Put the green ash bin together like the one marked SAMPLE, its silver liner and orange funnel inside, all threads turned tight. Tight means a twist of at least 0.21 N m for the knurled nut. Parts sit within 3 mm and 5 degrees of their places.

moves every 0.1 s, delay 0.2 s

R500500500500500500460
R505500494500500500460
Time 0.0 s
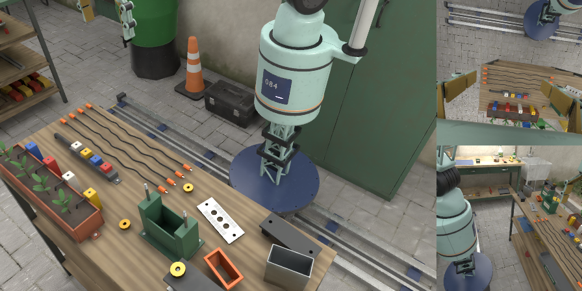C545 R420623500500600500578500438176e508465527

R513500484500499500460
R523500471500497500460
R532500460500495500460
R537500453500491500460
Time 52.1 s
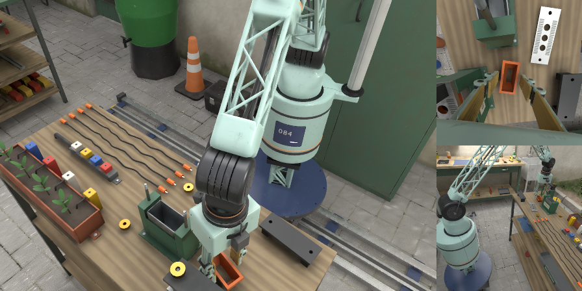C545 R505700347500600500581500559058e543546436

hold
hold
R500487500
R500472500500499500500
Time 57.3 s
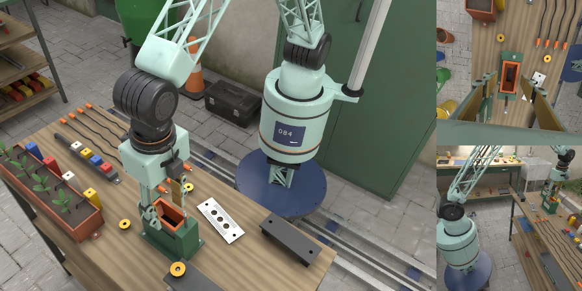C545 R471674373500600500562500578075e530534458

R524486511500515500500
R538490516500520500500
R548495520500514500500
R550502521
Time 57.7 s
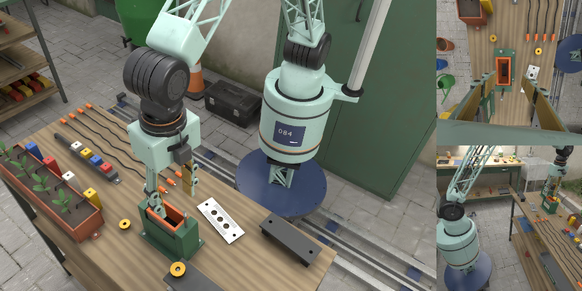C545 R479668376500600500575501567076e535530462

R545511520
R535519515
R523531510
R513539506
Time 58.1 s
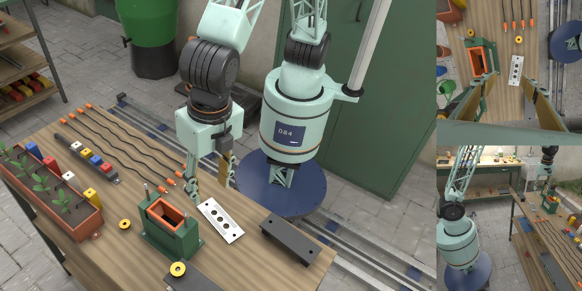C545 R499670384498600499580502560076e547521471

R505544502
R502543500
R500537500
R499528500
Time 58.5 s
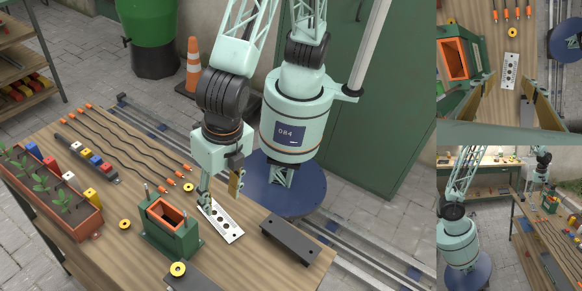C545 R504688386499600500580501560076e547524466

R500518501
R500511500
R500504500
R500501500
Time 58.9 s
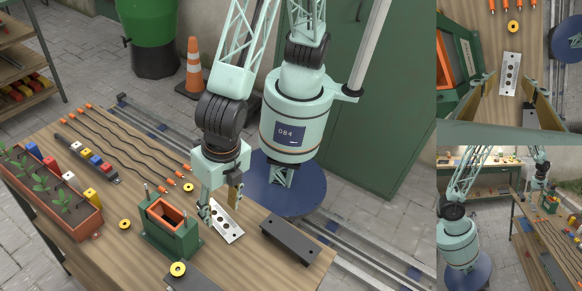C545 R504699386500600500580500560076e543529458

hold
R500500500
R500502500
R500509500
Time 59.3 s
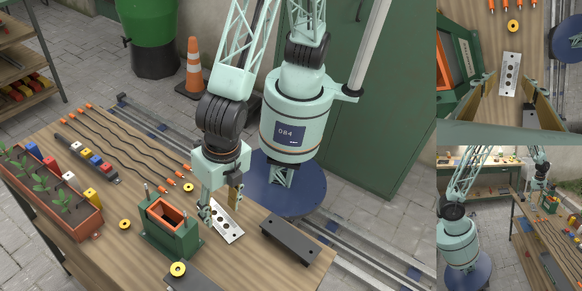C545 R504700386500600500580500560076e543529458

R500516500
R500516500
R500510500
R500504500
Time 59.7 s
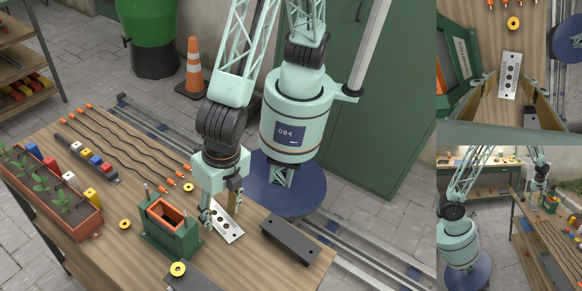C545 R504705386500600500580500560076e541532455

hold
hold
R500500500500500500466
hold
hold
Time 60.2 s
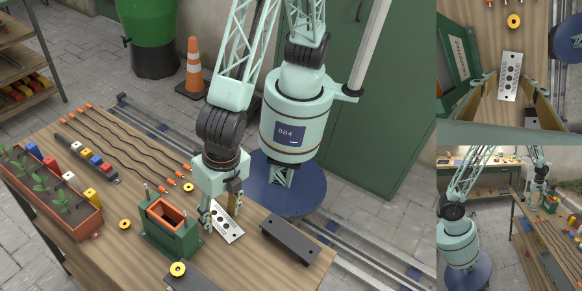C545 R504706386500600500580500560076e541532455

hold
hold
hold
hold
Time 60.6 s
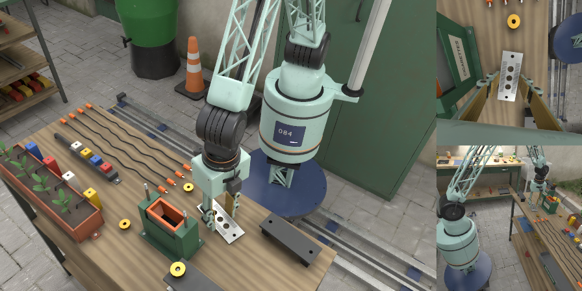C545 R504706386500600500580500560055e541532455

hold
R500488500
R500474500
R499457500500498500500
R497448498500496500500
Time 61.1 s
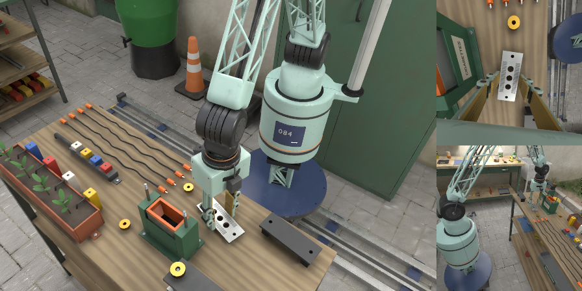C545 R504703386500600500580500560055e541532456

R495441498501494499500
R492441496501494499500
R487442494501494500500
R481444492501493500500
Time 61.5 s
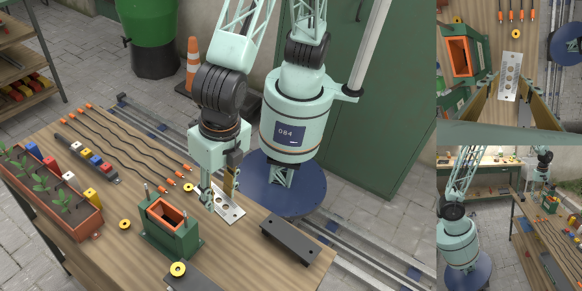C545 R503679386500600500575500566055e547523467

R474451489500493500500
R468459485500493500500
R461471483500494500500
R457483481500495501500
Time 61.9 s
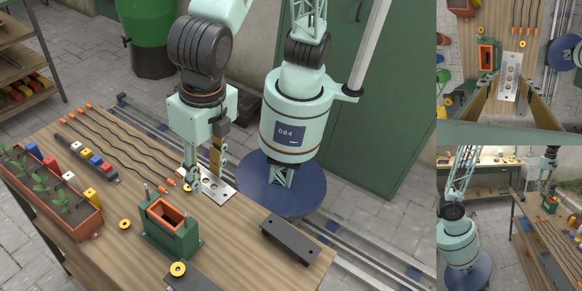C545 R493656382500600500568500573055e548520474

R459496482500496501500
R466505485500497501500
R477513490
R487517494
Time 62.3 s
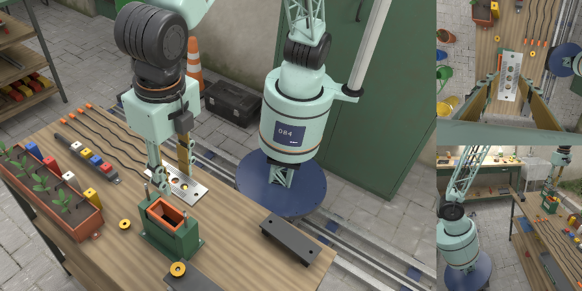C545 R476650375502600501563498578055e538526468

R494515497
R498511499
R500505500499500501500
hold
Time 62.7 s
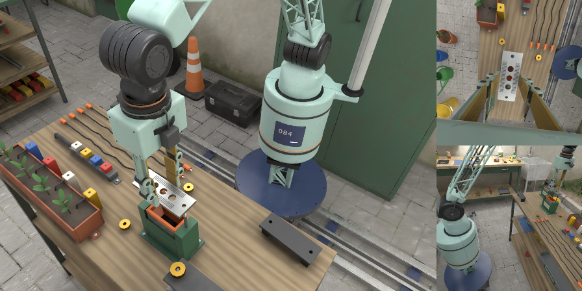C545 R471656372501600501562499578055e533530463

hold
hold
R500508500
R500514500
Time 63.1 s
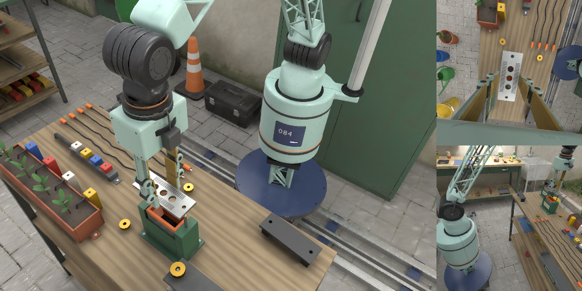C545 R471657372500600500562500578055e534530463

R500511500
R500502500
hold
hold
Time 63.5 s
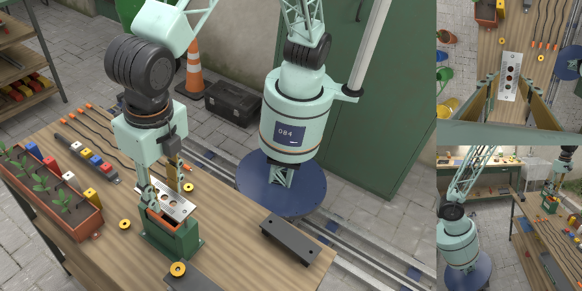C545 R471661372500600500562500578055e533531462

R500512500
R500525500
R500531500
R501526500
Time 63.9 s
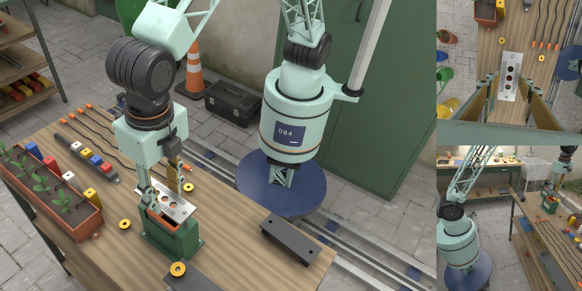C545 R471664372500600500562500578055e532531462

R500519500
R500511500
R500503500
hold
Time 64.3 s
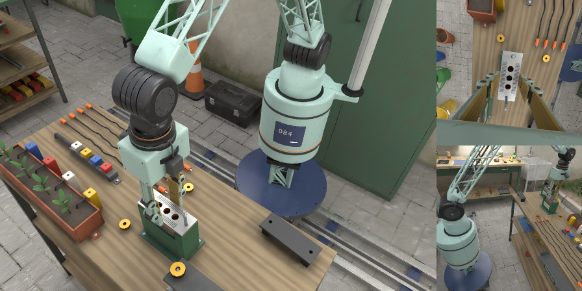C545 R471675372500600500562500578055e530534458

hold
R500502500500500500520
hold
hold
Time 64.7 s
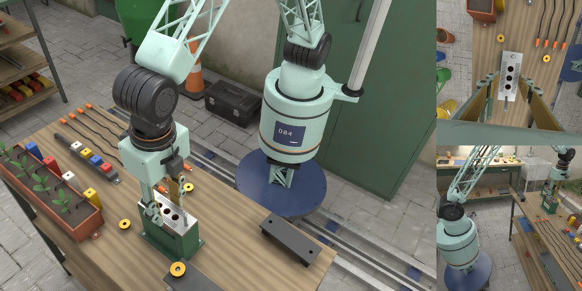C545 R471675372500600500562500578055e530535458

hold
hold
hold
hold
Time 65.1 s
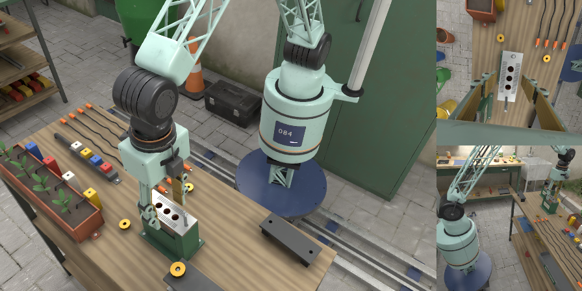C545 R471676372500600500562500578076e530535458

hold
R500487500
R501473500500500500503
R504462500
R508462499
R520467499500501500500
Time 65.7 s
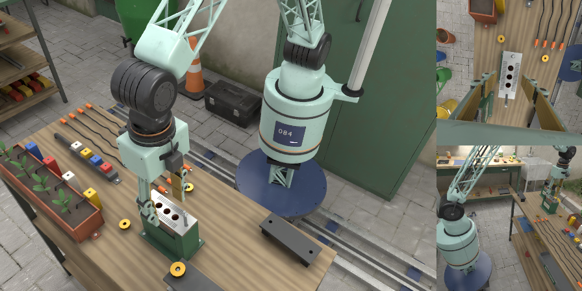C545 R471670372500600500562500578076e531533460

R534475499
R549486498501502500500
R558493496501502499500
R563499496501502499500
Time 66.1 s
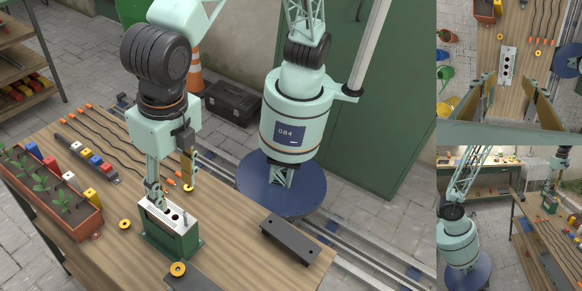C545 R480655372499600499563501578079e539527465

R564503497
R563508496500502498500
R562512496500502498500
R561518497500502498500
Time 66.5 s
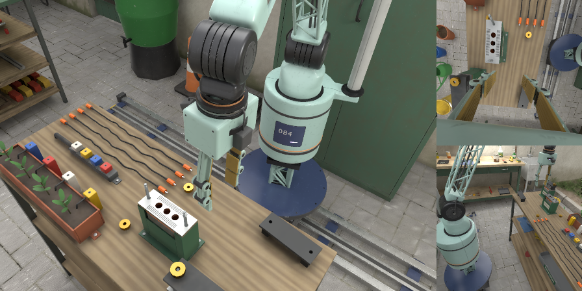C545 R506654370498600500565501576079e553521468

R559523497500502498500
R552533497500502498500
R545541497
R533545498500501498500
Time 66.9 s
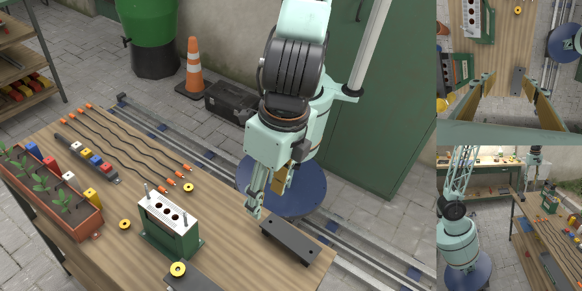C545 R533661368498600500568502573079e565519467

R522544499500501498500
R511540499
R504532499
R501521501
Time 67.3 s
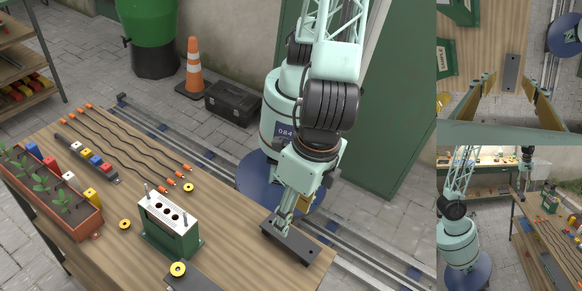C545 R548680367498600501569501572079e569523458

R500512501
R499505500
R500502500
hold
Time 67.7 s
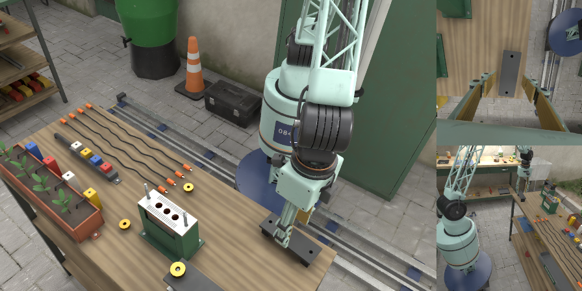C545 R550690367499600500569500572079e568527453

R500500500
R500503500
R500512500
R500521500
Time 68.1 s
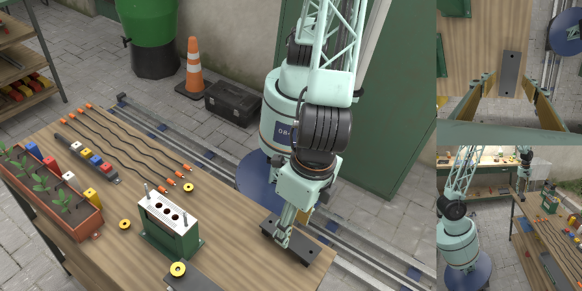C545 R550691367500600500569500572079e568527453

R500520500
R500513500
R500506500
hold
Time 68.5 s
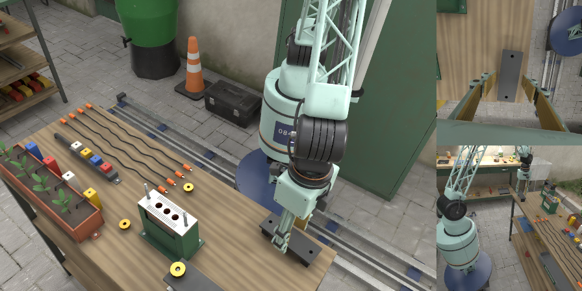C545 R550698367500600501569500572079e567530449

hold
hold
R500500500500500500465
hold
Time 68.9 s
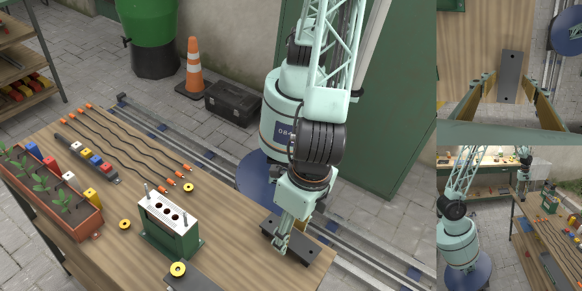C545 R550699367500600500569500572079e567530448

hold
hold
hold
hold
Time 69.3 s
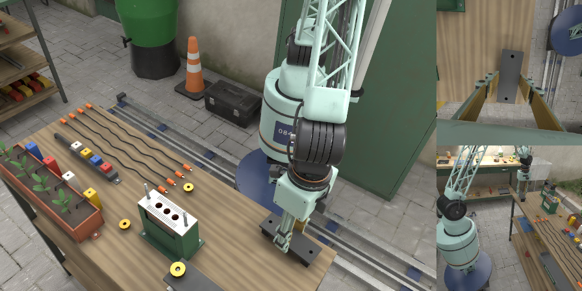C545 R550699367500600500569500572057e567530448

hold
hold
R500487500
R499472500
R496455501
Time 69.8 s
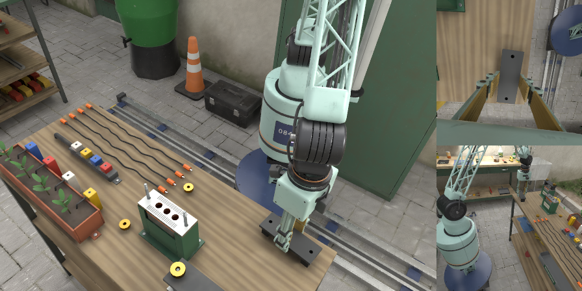C545 R550699367500600500569500572056e567530448

R492446500500499500500
R485441501
R477443501501498500500
R468448501
